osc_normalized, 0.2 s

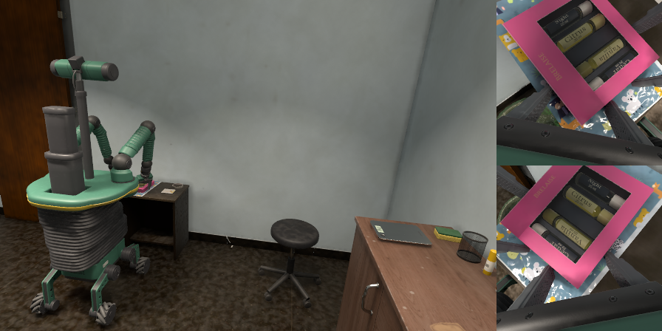R 493 -94 548, 28 31 -91, 77 -64 2, 88. L 495 40 545, 27 -31 -91, -78 -63 -2, 93. Base. Camera -1497 -1129 1453, 95 11 -30, 13 -99 6

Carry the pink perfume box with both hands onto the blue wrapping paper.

[-0.014, -0.058, 0.014, -0.005, -0.009, -0.001, -1.00, -0.019, 0.055, 0.010, 0.003, 0.003, 0.007, -1.00, 0.000, 0.000, 0.000]
